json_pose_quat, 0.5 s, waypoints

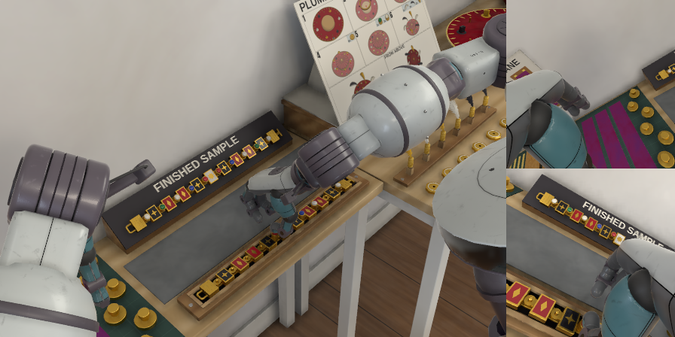R 669 -98 815, 1 10 -100, 100 -4 0, 12, tips 24 35 133, 26 81 136, 9 55 93. L 641 321 1079, 0 0 -100, -100 0 0, 119, tips 22 14 152, 30 -130 154, 6 -130 154. Base. Camera 72 514 1689, 55 -53 -64, -73 -69 -5
{"right": {"position": [0.669, -0.098, 0.815], "rotation": [0.033, -0.721, -0.691, -0.037], "gripper": 0.012, "thumb": [0.024, 0.035, 0.133], "index": [0.026, 0.081, 0.136], "middle": [0.009, 0.055, 0.093]}, "left": {"position": [0.641, 0.321, 1.079], "rotation": [0.000, 0.707, -0.707, 0.000], "gripper": 0.119, "thumb": [0.022, 0.014, 0.152], "index": [0.030, -0.130, 0.154], "middle": [0.006, -0.130, 0.154]}, "base": [0.000, 0.000, 0.000]}

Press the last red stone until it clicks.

{"right": {"position": [0.666, -0.099, 0.798], "rotation": [0.036, -0.721, -0.691, -0.043], "thumb": [0.024, 0.035, 0.134], "index": [0.026, 0.080, 0.135]}, "left": {"position": [0.641, 0.322, 1.079]}}
